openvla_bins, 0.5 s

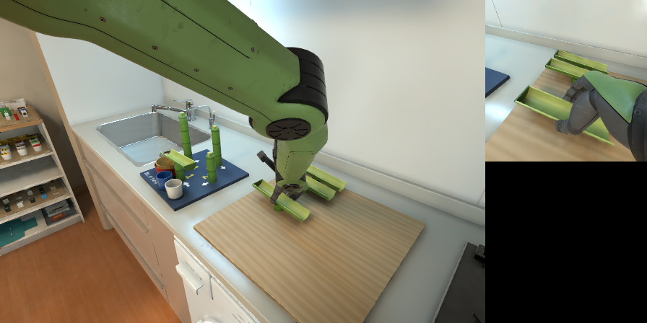R 113 107 785, -32 66 68, 73 -29 62, 38, tips 16 20 124, 21 74 125, 4 73 125, -13 71 122. Base. Camera 532, -3 -88 -48

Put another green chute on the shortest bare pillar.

123 98 115 126 148 133 62 128 128 128 128 128 128 128 128 128 128 128 128 128 128 128
